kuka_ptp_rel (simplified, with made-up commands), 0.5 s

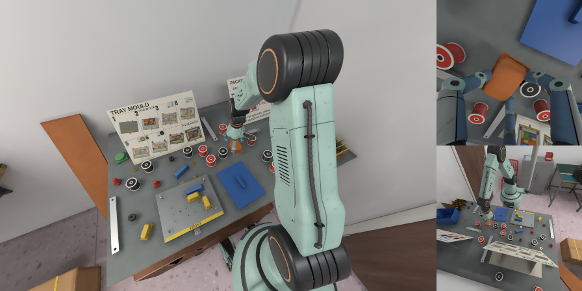R joints 13 28 107 3 37 -102, 451 -107 901, 0 0 -100, 5 100 0, 60, tips 0 -42 147, 30 20 146, -31 19 146. Torso joints 278. Base. Head -25 52. Camera 41 178 1521, 56 -26 -79, -42 -91 0

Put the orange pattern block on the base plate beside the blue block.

PTP_REL {A1 -10.09, A2 -12.74, A3 7.16, A4 -2.00, A5 5.67, A6 -13.11}
GRIP(45.1)
SET_index({index_x 0.9, index_y -1.2, index_z 0.2})
SET_middle({middle_x -1.2, middle_y -0.4, middle_z 1.1})
